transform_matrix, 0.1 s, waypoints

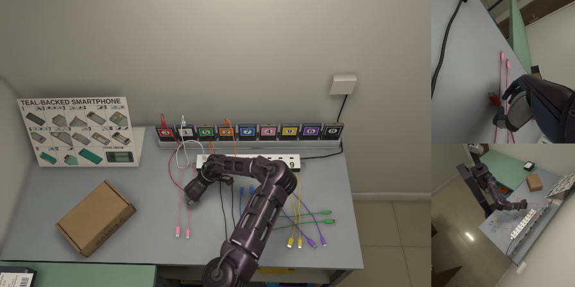R 301 -462 18, 39 -12 -91, 30 95 0, 7, tips 14 25 90, 15 53 91, 6 36 62, -8 34 55, -18 33 50. Base. Camera -31 -23 1240, 22 -47 -85, -95 -30 -8
matrix: -0.871 0.300 0.389 0.301 0.275 0.954 -0.122 -0.462 -0.407 0.001 -0.913 0.018; gripper: 0.007; thumb: 0.014 0.025 0.090; index: 0.015 0.053 0.091; middle: 0.006 0.036 0.062; ring: -0.008 0.034 0.055; little: -0.018 0.033 0.050
base: 0.000 0.000 0.000

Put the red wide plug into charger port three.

matrix: -0.872 0.296 0.390 0.301 0.271 0.955 -0.120 -0.462 -0.408 0.001 -0.913 0.008; gripper: 0.003; thumb: 0.014 0.028 0.088; index: 0.016 0.049 0.089; middle: 0.006 0.036 0.061; ring: -0.008 0.034 0.054; little: -0.017 0.033 0.049
